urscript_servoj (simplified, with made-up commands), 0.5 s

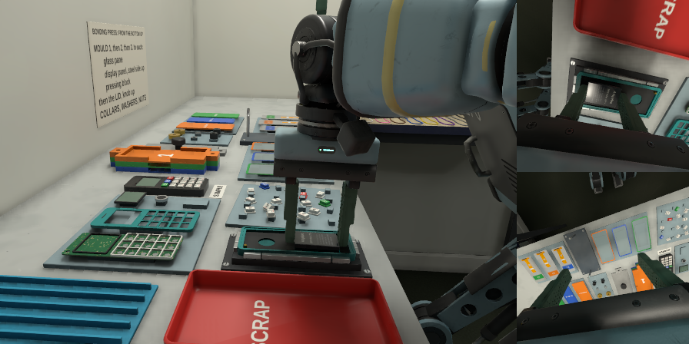R joints 158 34 -88 101 -53 105 -107, 409 -139 321, 0 0 -100, 0 100 0, 110. L joints 122 74 -94 130 87 -89 -30, 392 336 34, 2 4 -100, 100 9 2, 51. Torso joints 371. Base. Camera 399 785 250, 14 -94 -31, -99 -15 2
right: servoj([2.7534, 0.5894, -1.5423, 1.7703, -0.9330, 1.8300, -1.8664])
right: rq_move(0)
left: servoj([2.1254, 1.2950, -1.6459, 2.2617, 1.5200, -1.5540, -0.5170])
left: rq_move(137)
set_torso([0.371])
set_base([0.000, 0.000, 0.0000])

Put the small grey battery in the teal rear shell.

left: servoj([2.1162, 1.2990, -1.6450, 2.2638, 1.5228, -1.5410, -0.5181])
left: rq_move(149)
set_base([0.000, 0.000, 0.0001])
